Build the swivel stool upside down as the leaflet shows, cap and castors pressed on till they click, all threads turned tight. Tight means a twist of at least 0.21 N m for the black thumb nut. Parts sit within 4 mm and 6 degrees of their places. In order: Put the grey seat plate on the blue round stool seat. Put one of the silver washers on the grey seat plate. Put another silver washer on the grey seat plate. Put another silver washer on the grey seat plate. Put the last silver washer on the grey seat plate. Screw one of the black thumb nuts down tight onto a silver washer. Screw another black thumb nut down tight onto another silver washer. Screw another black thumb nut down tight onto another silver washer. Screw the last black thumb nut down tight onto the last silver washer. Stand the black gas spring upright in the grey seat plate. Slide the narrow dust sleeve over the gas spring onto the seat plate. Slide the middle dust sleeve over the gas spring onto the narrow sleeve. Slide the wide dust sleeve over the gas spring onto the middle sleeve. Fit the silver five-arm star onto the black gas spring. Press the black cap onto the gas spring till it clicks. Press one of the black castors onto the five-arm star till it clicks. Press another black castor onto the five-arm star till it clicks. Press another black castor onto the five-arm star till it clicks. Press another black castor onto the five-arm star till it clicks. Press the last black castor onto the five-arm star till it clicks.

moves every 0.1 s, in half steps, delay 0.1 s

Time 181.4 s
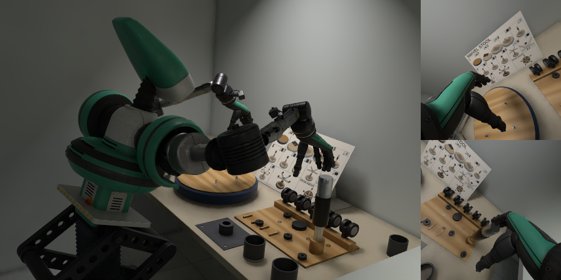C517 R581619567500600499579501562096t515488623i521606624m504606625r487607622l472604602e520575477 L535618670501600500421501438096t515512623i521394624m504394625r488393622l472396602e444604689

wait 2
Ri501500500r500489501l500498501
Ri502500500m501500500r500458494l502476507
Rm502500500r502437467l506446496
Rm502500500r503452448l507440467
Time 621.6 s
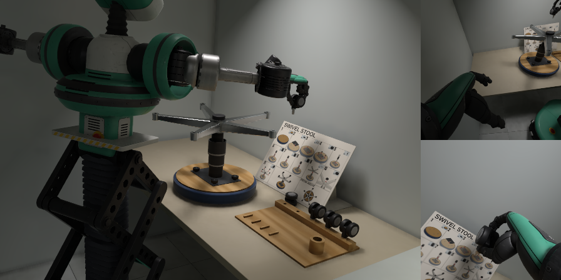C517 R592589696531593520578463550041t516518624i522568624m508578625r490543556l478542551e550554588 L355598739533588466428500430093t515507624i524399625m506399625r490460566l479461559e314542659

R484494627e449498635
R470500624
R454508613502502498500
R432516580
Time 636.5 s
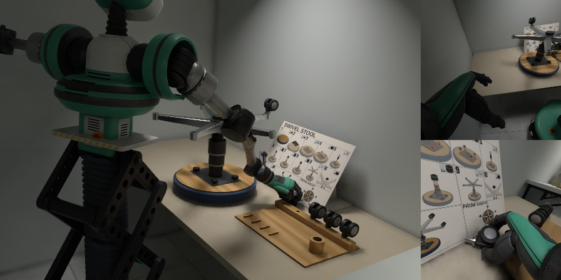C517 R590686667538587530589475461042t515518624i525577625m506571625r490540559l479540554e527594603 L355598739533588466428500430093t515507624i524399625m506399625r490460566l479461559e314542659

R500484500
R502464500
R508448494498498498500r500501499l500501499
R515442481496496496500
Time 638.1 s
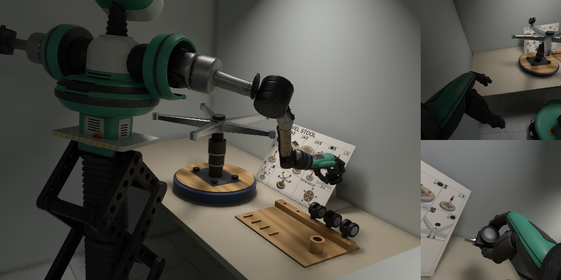C517 R617641624558578523577438516042t514517624i525577625m506571625r490542556l478541551e547561555 L355598739533588466428500430093t515507624i524399625m506399625r490460566l479461559e314542659

R475370487498494496500
R468370496496494494500
R458374508496492494500
R449380525496490494500
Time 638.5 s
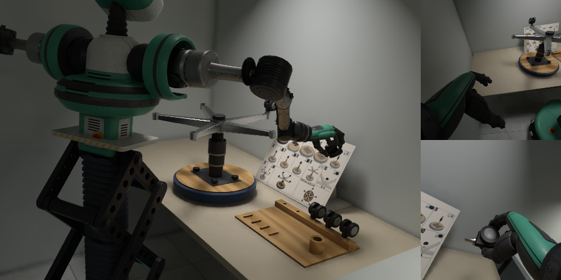C517 R611614621560577523574436521042t514517624i525577625m506571625r490542556l478541551e541546540 L355598739533588466428500430093t515507624i524399625m506399625r490460566l479461559e314542659

R436398547489484489500e478480471
R425416568483478483500
R420442584481474479500
R419464594481472477500
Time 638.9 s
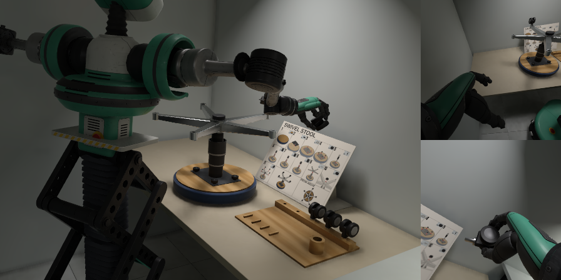C517 R598593632564572524564432536042t514517624i525577625m506571625r490542556l478541551e537540533 L355598739533588466428500430093t515507624i524399625m506399625r490460566l479461559e314542659

R417484602481472477500
R423494598483474481500
R451498563489484489500t506543485i496475494m500484494r500501500
hold
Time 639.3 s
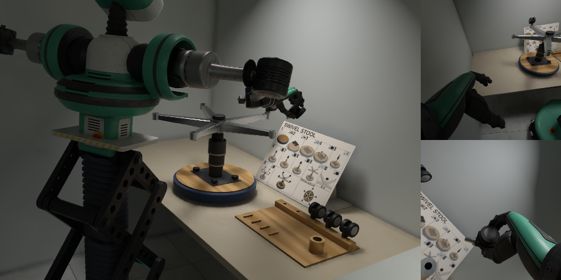C517 R581590652570566528544429555042t515517624i525577625m506571625r490542556l478541551e542546542 L355598739533588465428500430093t515507624i524399625m506399625r490460566l479461559e314542659

hold
hold
R500500500
R494500508500498498500
